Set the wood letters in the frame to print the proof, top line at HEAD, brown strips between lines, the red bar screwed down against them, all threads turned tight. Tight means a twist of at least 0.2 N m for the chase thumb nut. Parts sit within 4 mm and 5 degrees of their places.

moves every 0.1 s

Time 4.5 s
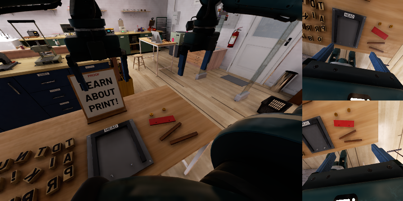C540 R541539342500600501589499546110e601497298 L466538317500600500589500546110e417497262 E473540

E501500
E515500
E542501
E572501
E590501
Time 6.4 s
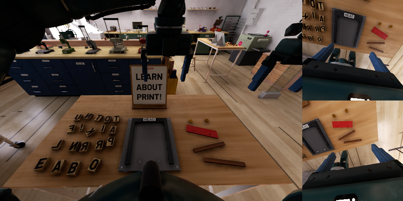C540 R593540311501600501600499493110e625498244 L511538323500600500600500500110e442496297 E500540

R517511496500513500500e505505489
R520514495500515500500e507509488
R522518494501517500500e508513487
R523521493500519500500e509516487
R522524493500520501500e509518488
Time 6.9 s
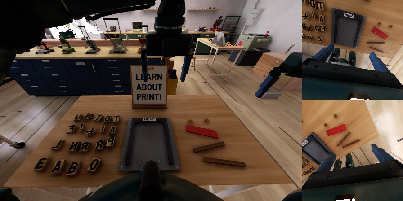C540 R604549308500600502593500464110e629504237 L511538323500600500600500500110e442496297 E500540

R520528493500520501500e509520488
R518531492499521502500e509522489
R514534492498521502500e509524491
R509537494498520502500e508526494
R504540495498519502500e507528497
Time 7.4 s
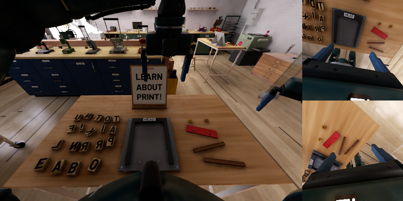C540 R613567305497600501572503430110e634517232 L511538323500600500600500500110e442496297 E500540

R498540496498518502500e506529500
R492540498497517502500e505528504
R487540500497516502500e504528507
R483538502498514501500e503527509
R479535503498512500500
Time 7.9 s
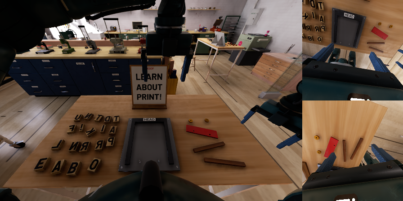C540 R608589304492600498546502411110e636533234 L511538323500600500600500500110e442496297 E500540

R475533503498510500500
R474530504498509500500e499523517
R473526505499508499500e498517519
R473522506500506498500e497511520
R474520504500505498500e496511519
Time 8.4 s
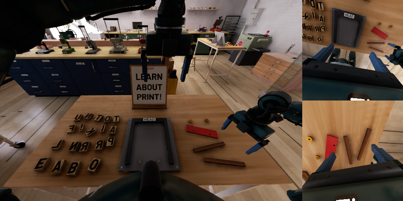C540 R593605307493600497531499405110e635544244 L511538323500600500600500500110e442496297 E500540

R475517503500505498500e496509518
R477514503501504498500e495507518
R480511503501503498500e495504517
R483510502501502498500e495501516
R486508502501501498500e496501513
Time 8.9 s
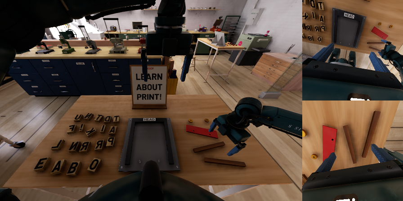C540 R581612309497600498524499403110e632548254 L511538323500600500600500500110e442496297 E500540

R489506502501501498500e496500512
R492504501501501498500
R494502501
R496502500
hold
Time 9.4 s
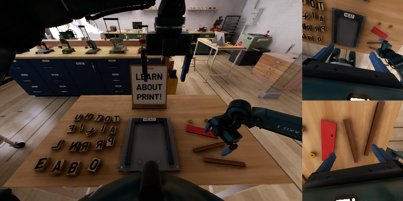C540 R577614309500600500523500403110e631548258 L511538323500600500600500500110e442496297 E500540

hold
hold
R500500500500501500460 L496505501500497500460
R500500500500501500460 L490511501500493500460
R500501500500500500460 L481520503500488500460
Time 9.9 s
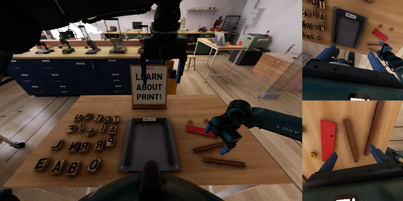C540 R577614309500600500522500402094e631548258 L508541323500600500600500508095e440497297 E500540

R500501500500500500460 L473529504500483500460
R500502500500500500460 L466537506500477500464
R500502500501500500460 L461542506500473500500
R500503500501500500460 L458545506500472500500e462513496
R500503500500500500464 L458546506499472500500e464515495
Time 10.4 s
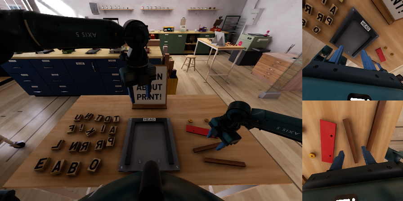C540 R577616309500600501522501402049e631549258 L487564326500600500585499552055e421504297 E500540

R500503500 L459545507499472500500e467516494
R500504500 L459545507500472500500
R500504500 L458545506500472500500
R500504500 L458545506500472500500
R500504500 L459545507500472501500
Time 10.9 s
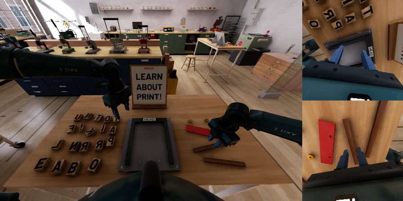C540 R577618309500600500522500402027e631549258 L464589330501600500545500589055e404514293 E500540

R500503500501500499500 L460545507500473501500
R500502500 L461547506500474500500e481520492
R500502500500500500500 L464548505500476500500e486518494
R500502500 L472546505500481500500
L481541504501487500500
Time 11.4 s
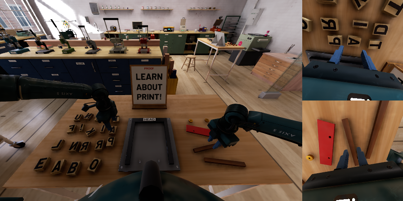C540 R577619309500600501522501402027e631550258 L446615332501600499503501600055e395525289 E500540

R500501500 L490530502501493501500
L496518500
L500508500500500500500
hold
hold
hold
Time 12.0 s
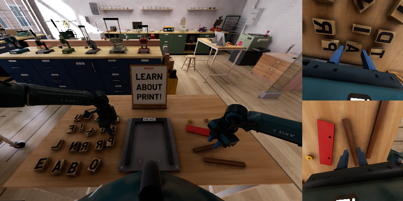C540 R577619309500600501522501402027e630550258 L444622333500600500499500600055e395530290 E500540

L500505500
L500510501
L500511501
L500510500
L500508500e499510500
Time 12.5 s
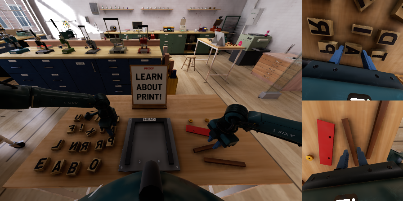C540 R577619309500600501522501402027e630550258 L444627333500600500500500600055e396533291 E500540

L500505500500500500489e498511499
hold
hold
hold
L500499500
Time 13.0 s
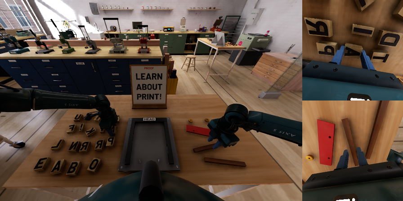C540 R577619309500600501522501402027e631550258 L444628333500600500500500600048e395535291 E500540

L500493500500500500494
L501485500
L503476500
L507471500
L522473501
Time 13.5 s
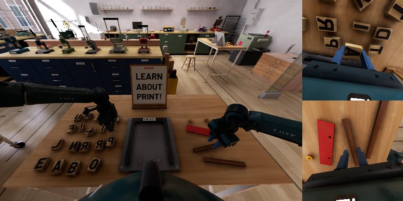C540 R577619309500600501522501402027e631550258 L447616333500600500499500600048e394530290 E500540

L540479503
L553488503
L560494504e543497526
L563499504e549499525
L563502503
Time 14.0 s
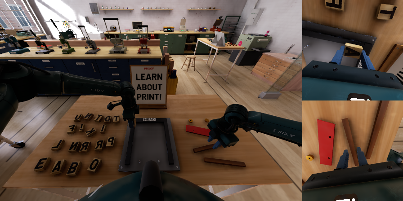C540 R577619309500600501522501402027e630550258 L478612335500600499499501600048e414528302 E500540

L557505502
L547507503
L530510502
L515510501
L505507500
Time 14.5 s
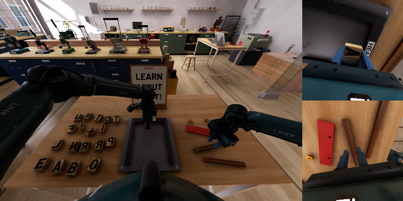C540 R577619309500600501522501402027e630550258 L496617336500600500499500600048e433533308 E500540

hold
L500500500
L500500500500499500500
hold
hold
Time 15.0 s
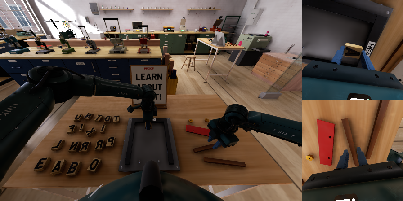C540 R577619309500600501522501402027e630550258 L496617336500600500498500600048e433534308 E500540

L500505501
L500511501
L500514500
L500513500
L500510500
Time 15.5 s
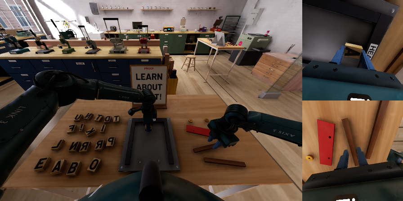C540 R577619309500600501522501402027e631550258 L496623337500600500499500600048e434537308 E500540

L500508500
L500505500
L500502500500500500510
L500501500500500500507
hold
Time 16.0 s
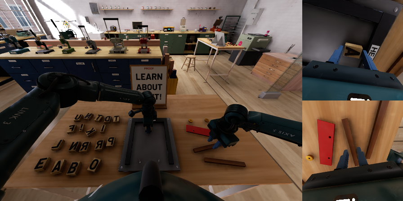C540 R577619309500600501522501402027e630550258 L496625337500600500499500600055e435539308 E500540

hold
L500499500
L500495500
L500492501
L500494505
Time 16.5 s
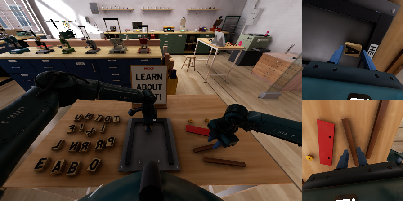C540 R577619309500600501522501402027e631550258 L496623337500600500499500600055e434538308 E500540

L500498509
L500500509
L500500508
L500500505
L500499503
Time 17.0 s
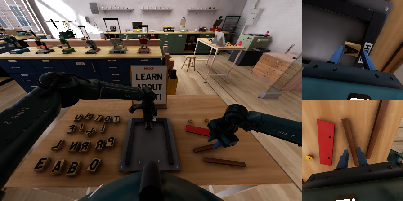C540 R577619309500600501522501402027e630550258 L496623341500600500498500600055e436538308 E500540

L500495501
L498491500
L489489497
L478490494
L463493491500499500500e464486492
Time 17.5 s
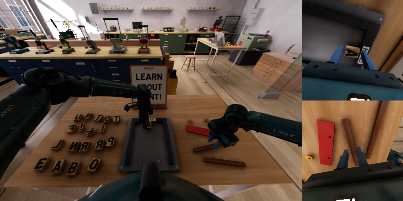C540 R577619309500600501522501402027e630550258 L489618339500600500498500600055e430535307 E500540

L451495489
L444497487500499500500
L442499485500498500500
L442500485
L442500486499499501500
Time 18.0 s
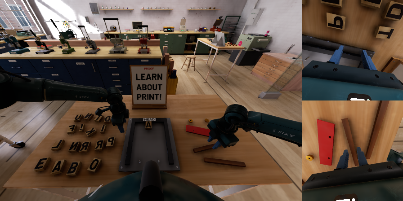C540 R577619309500600501522501402027e631550258 L458617331501600501496499600055e403530296 E500540

L442500486499498501500e458495468
L442500486e461495465
L442500486500499500500
L443500486500498500500e463508457
L442501485e467512455
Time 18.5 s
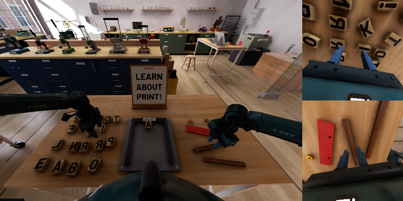C540 R577619309500600501522501402027e631550258 L426617323501600500493500600055e381531275 E500540

L441501485499499501500
L442500486
L442500487500498500500
L442501486
L443503486500498501500
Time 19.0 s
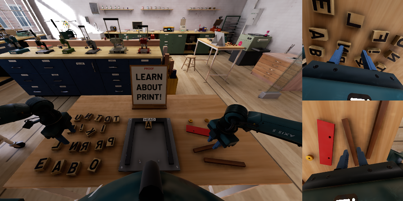C540 R577619309500600501522501402027e631550258 L393617314501600500490500600055e369536251 E500540

L450506488
L460509490500499500500
L475511494
L487510497
L495506500
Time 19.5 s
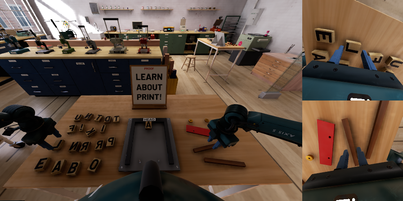C540 R577619309500600501522501402027e631550258 L377622310501600500489500599055e367538242 E500540

hold
L501500500
hold
L501501500
L501506499500500501500
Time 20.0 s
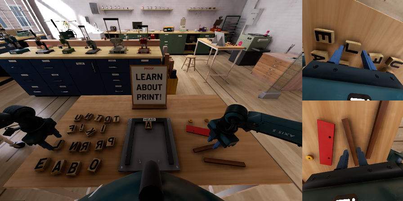C540 R577619309500600501522501402027e630550258 L378622310500600500489500599055e367538242 E500540

L501511498
L500512499
L500511500
L500508500
L500504500500500500488
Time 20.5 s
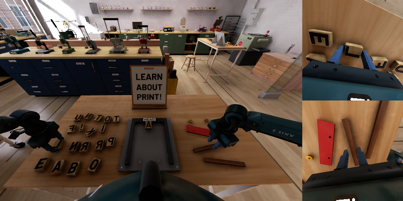C540 R577619309500600501522501402027e630550258 L378628310500600500489500599055e368539244 E500540

L500502500
hold
hold
L500500500
L500495500500500500494
L500487500
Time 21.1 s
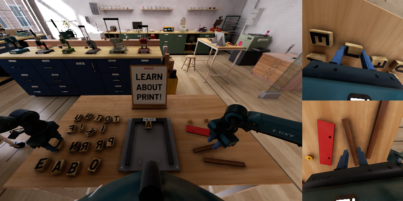C540 R577619309500600501522501402027e631550258 L378627310500600500489500599048e368539244 E500540

R500500500 L501477500
L504471501
L517473503
L532478506
L545485509500501500500
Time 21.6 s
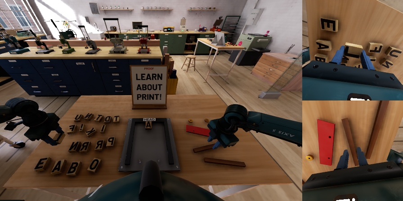C540 R577619309500600501522501402027e630550258 L388613312499600500489500599048e367538242 E500540

L554491510500502500500
L558497510
L559499511500501500500e513490540
L559500511500501499500
L559500511500501499500
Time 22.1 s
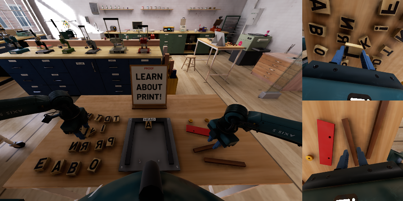C540 R577619309500600501522501402027e630550258 L417612318499600500491500600048e373533262 E500540

L559501511500502499500
L559500511
L558500511500501500500
L558500511500501500500e537497541
L559500511e542498539
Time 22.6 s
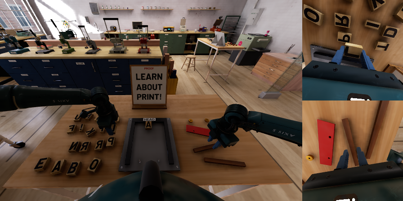C540 R577619309500600501522501402027e630550258 L453612325499600500494500600048e391532287 E500540

L559500511500501499500e544500535
L558500511500502499500e547501531
L558499511
L559499511501501500500
L559500511501502500500
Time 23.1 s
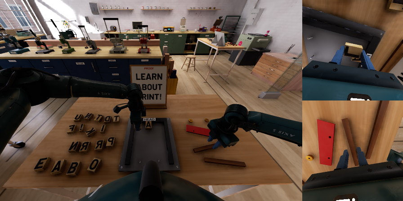C540 R577619309500600501522501402027e630550258 L486612331499600500496500600048e417533304 E500540

L558501511
L557502510500501499500
L551505509500501499500
L541508508
L526509506501501500500
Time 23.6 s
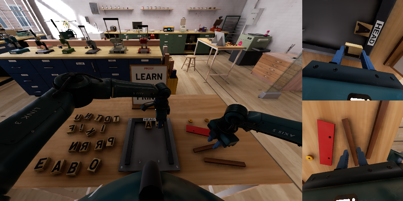C540 R577619309500600501522501402027e630550258 L513615336500600499498501600048e445539309 E500540

L512510503
L503506502
L500502501
hold
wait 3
L499500500
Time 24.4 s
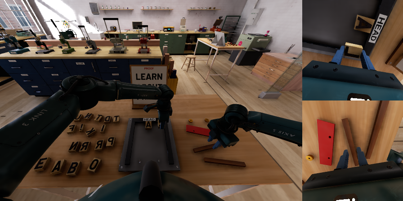C540 R577619309500600501522501402027e630550258 L515617337500600500499500600048e449541308 E500540

hold
hold
hold
L501507500
L501513500
L501515500
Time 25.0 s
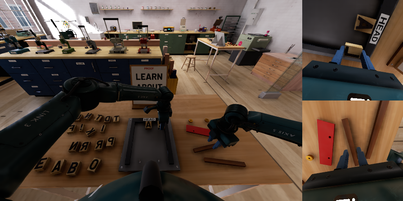C540 R577619309500600501522501402027e630550258 L515620337499600500499500600048e450543308 E500540

L501514500
L500511500
L500507500
L500504500
L500503500500500500510
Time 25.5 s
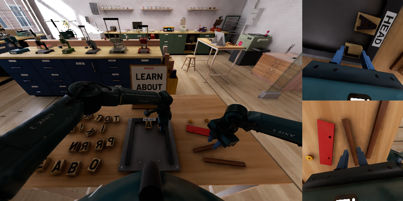C540 R577619309500600501522501402027e630550258 L515625337499600500499500600048e451546308 E500540

L500501500500500500507
hold
hold
hold
L500496500
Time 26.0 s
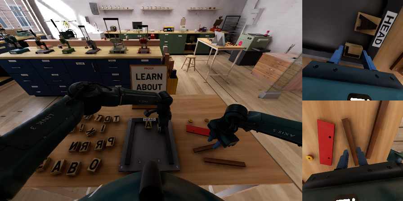C540 R577619309500600501522501402027e630550258 L515625337499600500499500600055e451546308 E500540

L500492501
L500494505
L500498508
L500500509
L500500508
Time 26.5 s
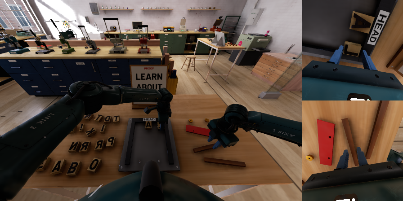C540 R577619309500600501522501402027e630550258 L515623340499600500499500600055e452545308 E500540

L500500505
L500499503
L500495501
L499490500
L490488496
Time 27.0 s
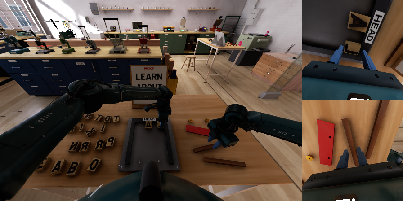C540 R577619309500600501522501402027e630550258 L514620341500600500499500600055e452544308 E500540

L479489492500499500500
L466492487500498500500
L454495484e452485499
L447498481500498500500
L444499479499498500500
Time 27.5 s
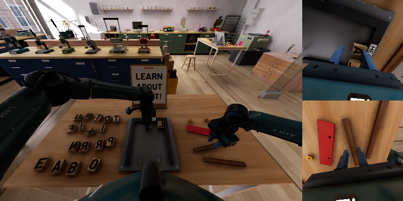C540 R577619309500600501522501402027e630550258 L491616333500600501496499600055e429537307 E500540

L443500478499498500500
L443501478499498500500
L443500479500498500500
L443501479500498501500
L443501479499498501500e454495467
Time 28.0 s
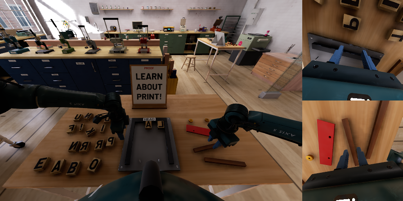C540 R577619309500600501522501402027e631550258 L460617320500600500492500600055e399534294 E500540

L443500479499498500500e455494461
L443500479500498500500
L443501479500498501500
L444500479499498501500
L444500479499498500500
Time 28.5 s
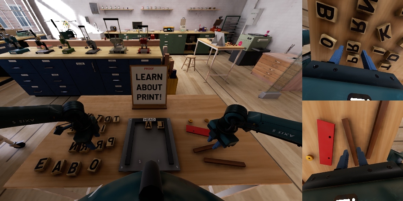C540 R577620309500600501522501402027e630550258 L429617308500600500488500599055e376534268 E500540

L444500479500498500500
L443500479500498501500
L443500479499498501500
L444500479500497500500
L444502479
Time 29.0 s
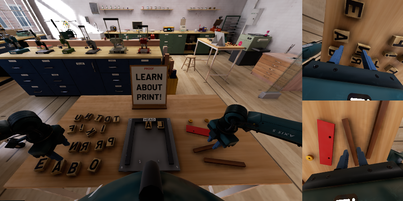C540 R577620309500600501522501402027e630550258 L397617296501600500484500599055e367539234 E500540

L445503479500498501500e502511453
L451506482499498501500e503510464
L460509486e503506477
L475511491e502503489
L488511495500499501500
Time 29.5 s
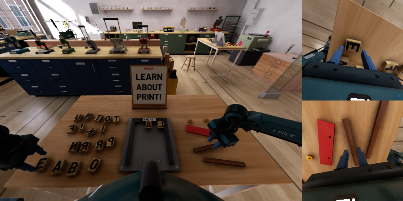C540 R577619309500600501522501402027e631550258 L377622288500600500482500598055e368544217 E500540

L495506498
L499502500500500500500
hold
hold
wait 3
L501499500
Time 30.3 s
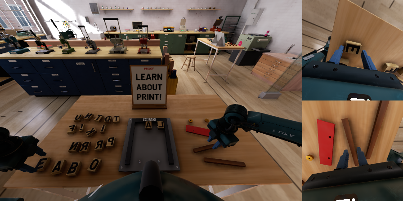C540 R577619309500600501522501402027e630550258 L376623287500600500481500598055e368544217 E500540

hold
hold
hold
L500506500
L499511500
L499512500
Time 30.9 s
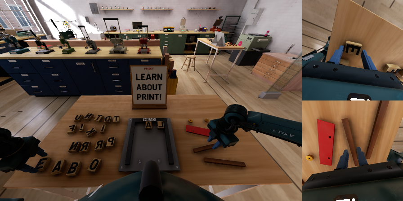C540 R577619309500600501522501402027e630550258 L376625287500600500481500598055e368543218 E500540

L500511500
L500508500
L500505500500500500488
L500503500e499496503
L500501500
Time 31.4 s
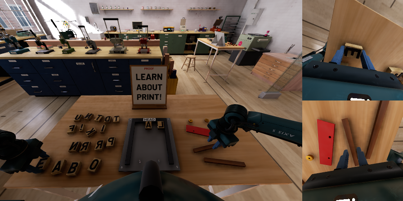C540 R577619309500600501522501402027e630550258 L376629287500600500481500598049e367542220 E500540

hold
L500500500500500500494
L500495500
L500487500
L502477501500499500500
